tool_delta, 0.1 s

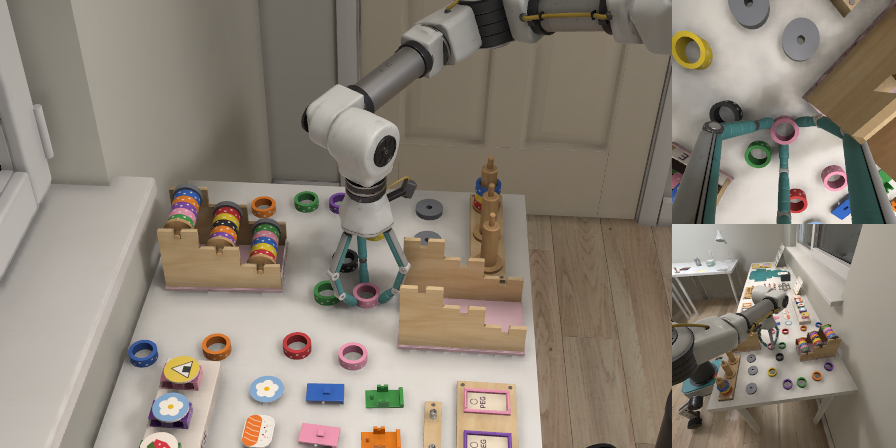R 24 1100 1149, 0 100 0, 11 0 -99, 37, tips 0 -23 198, 21 13 199, -23 13 199. Base. Camera 1115, -1 64 77, 100 2 0

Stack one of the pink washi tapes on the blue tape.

R500499466500500500485t500518494i475485491m525486491
